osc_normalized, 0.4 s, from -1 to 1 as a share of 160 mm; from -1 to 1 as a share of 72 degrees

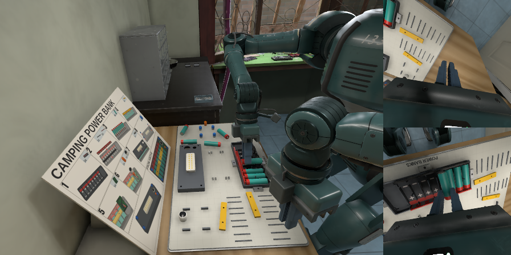R 361 20 55, -1 28 -96, 1 96 28, 17. L 361 296 138, -1 0 -100, -31 95 0, 6. Base. Camera 530 539 499, 0 -86 -52, -100 3 -5

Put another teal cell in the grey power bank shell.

[-0.001, -0.003, -0.110, 0.000, 0.000, 0.000, 1.00, 0.000, 0.000, 0.000, 0.000, 0.000, 0.000, 0.86, 0.000, 0.000, 0.000]
